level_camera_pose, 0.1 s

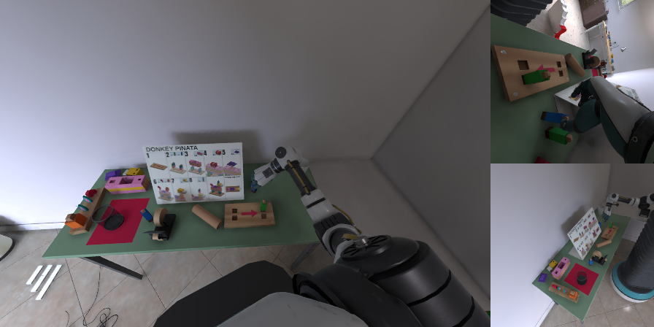R 61 648 482, -26 90 35, -79 1 -61, 36, tips 15 12 125, 15 82 125, 6 44 75, -10 40 66, -22 40 59. Base. Head -25 46. Camera 769, 0 72 69, 100 0 0
R515662371474590535421501439036t500500500i500500500m500500500r500500500l500500500 B500500500 E500500

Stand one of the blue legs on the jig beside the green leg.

R514662375466588533430500428036i500501500
